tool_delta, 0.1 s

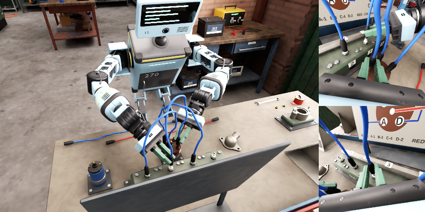R 39 583 449, 72 47 -50, -58 1 -82, 15. L 84 598 559, -50 49 -72, -82 0 57, 15. Camera 717, 0 61 79, 100 0 0

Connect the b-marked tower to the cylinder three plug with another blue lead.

R495500503500500500485 L496500502500500500485
